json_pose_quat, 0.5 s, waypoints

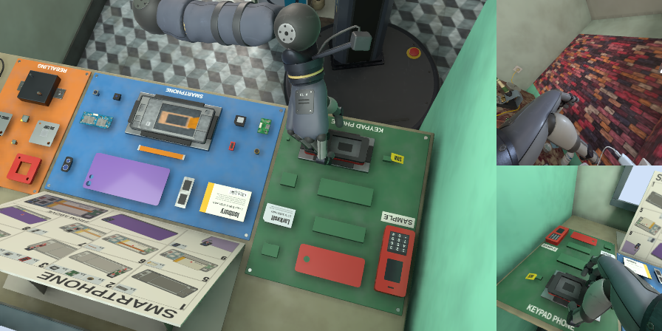R 493 -177 35, 13 38 -91, 95 -33 0, 35, tips 15 11 116, 16 78 111, 6 44 74, -10 41 66, -21 39 60. L 537 280 286, 89 -45 5, -41 -84 -36, 96, tips 15 12 123, 21 -106 124, 4 -106 125, -13 -107 122, -28 -104 102. Camera 822 -257 804, -36 -10 -93, 5 99 -13
{"right": {"position": [0.493, -0.177, 0.035], "rotation": [0.121, -0.796, -0.568, -0.169], "gripper": 0.035, "thumb": [0.015, 0.011, 0.116], "index": [0.016, 0.078, 0.111], "middle": [0.006, 0.044, 0.074], "ring": [-0.010, 0.041, 0.066], "little": [-0.021, 0.039, 0.060]}, "left": {"position": [0.537, 0.280, 0.286], "rotation": [0.035, 0.630, -0.282, 0.723], "gripper": 0.096, "thumb": [0.015, 0.012, 0.123], "index": [0.021, -0.106, 0.124], "middle": [0.004, -0.106, 0.125], "ring": [-0.013, -0.107, 0.122], "little": [-0.028, -0.104, 0.102]}}

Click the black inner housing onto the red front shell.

{"right": {"position": [0.493, -0.176, 0.035], "rotation": [0.113, -0.800, -0.568, -0.160], "gripper": 0.010, "thumb": [0.017, 0.029, 0.106], "index": [0.017, 0.065, 0.107], "ring": [-0.010, 0.041, 0.065], "little": [-0.021, 0.039, 0.059]}, "left": {"position": [0.537, 0.281, 0.286]}}
